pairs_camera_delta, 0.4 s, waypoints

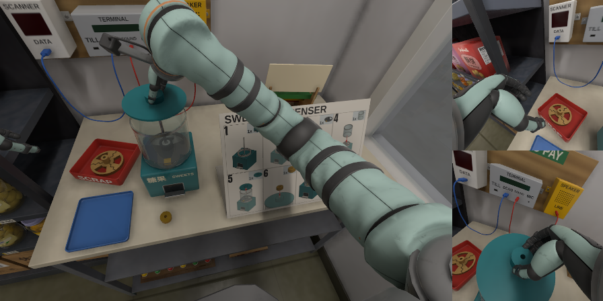R -157 -126 443, -47 57 68, 3 -76 65, 32, tips 12 16 104, 18 61 105, 3 60 105. L -381 -13 376, 22 17 96, 90 35 -27, 46, tips 13 -10 105, 18 -68 105, 3 -69 105. Base. Head -19 42. Camera 569, 4 -66 -75

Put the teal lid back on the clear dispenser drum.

R: position x=+0 y=+7 z=+6 rotation rx=+0.1 ry=+0.6 rz=-0.5 grip=-15 thumb thumb_x=+2 thumb_y=+19 thumb_z=-5 index index_x=+0 index_y=-12 index_z=-3 middle middle_x=+0 middle_y=-6 middle_z=-2 | L: position x=+0 y=+0 z=+0 grip=+1 thumb thumb_x=+0 thumb_y=+0 thumb_z=+0 index index_x=+0 index_y=+0 index_z=+0 middle middle_x=+0 middle_y=+0 middle_z=+0 | base forward=+0 left=+0 turn_left=+0.0 | head pan=+0.2 tilt=+0.0
